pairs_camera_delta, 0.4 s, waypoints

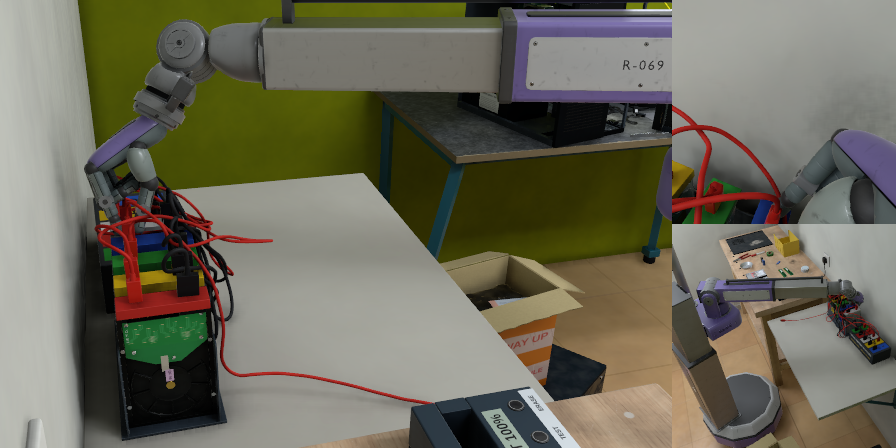R -260 0 965, 16 98 10, -97 17 -17, 0, tips 14 36 122, 17 59 122, 7 33 70, -8 29 64, -17 31 57. Base. Camera 604, 2 -90 -43

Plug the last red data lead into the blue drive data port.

position x=-1 y=-3 z=+0 rotation rx=+0.2 ry=-0.1 rz=-0.1 thumb thumb_x=+7 thumb_y=+41 thumb_z=-26 index index_x=+7 index_y=-39 index_z=-22 middle middle_x=+0 middle_y=+0 middle_z=+1 ring ring_x=+0 ring_y=+0 ring_z=-1 little little_x=+1 little_y=+0 little_z=+1 | base forward=+0 left=+0 turn_left=+0.0
